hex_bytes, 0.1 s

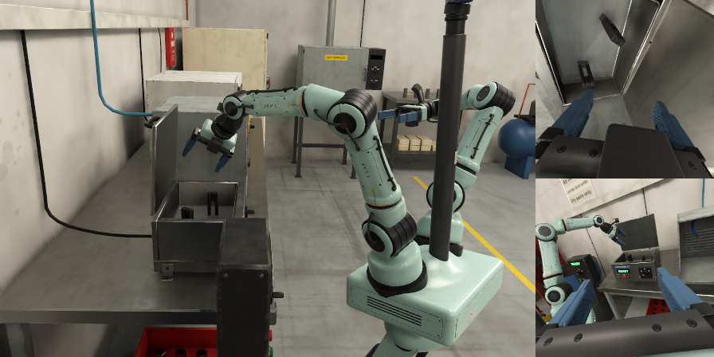R 437 285 1544, -89 7 -44, -44 9 90, 94. L -176 362 1225, -49 77 41, -87 -47 -14, 92. Camera 676, 1 32 95, 100 -3 0

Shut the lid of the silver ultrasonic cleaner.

80080080080080080000084088577977B893854065
